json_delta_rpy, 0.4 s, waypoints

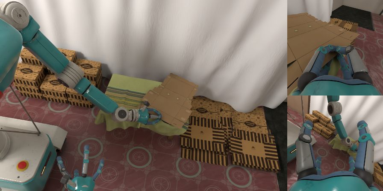R 457 -71 446, -31 94 -15, 90 25 -35, 126, tips 0 -73 123, 72 0 123, 0 72 123, -72 0 123. L 712 320 220, 89 34 -31, 45 -49 74, 0, tips 0 6 121, 6 0 123, 0 -5 125, -5 0 123. Camera 661 -401 1263, -4 63 -78, 99 15 7

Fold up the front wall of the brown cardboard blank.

{"right": {"position": {"x": -0.1, "y": 0.0, "z": 0.0}}, "left": {"position": {"x": 22.1, "y": 1.4, "z": 1.9}, "rotation": {"roll": 0.0, "pitch": 0.1, "yaw": 0.0}, "thumb": {"thumb_x": 0.0, "thumb_y": -17.8, "thumb_z": -12.9}, "index": {"index_x": -29.5, "index_y": 0.0, "index_z": -25.3}, "middle": {"middle_x": 0.0, "middle_y": 33.0, "middle_z": -29.3}, "ring": {"ring_x": 29.6, "ring_y": 0.0, "ring_z": -24.3}}}
